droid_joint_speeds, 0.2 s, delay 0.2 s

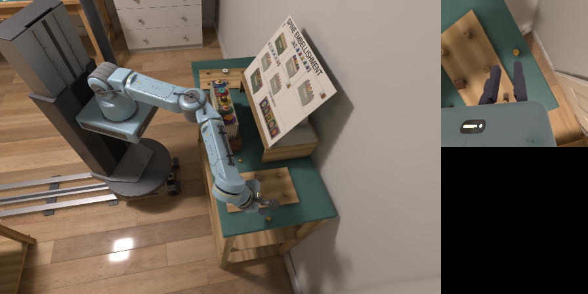R joints 3 82 -83 57 -37 -88 -47, 779 -303 871, 63 8 -77, 14 -99 0, 24. Torso joints 459. Base. Camera 699 -619 1670, -13 54 -83, 96 29 4

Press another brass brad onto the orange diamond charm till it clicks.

[0.08, 0.06, 0.00, -0.16, -0.01, 0.07, 0.03, 0.67, 0.000, 0.000, 0.000, 0.00]
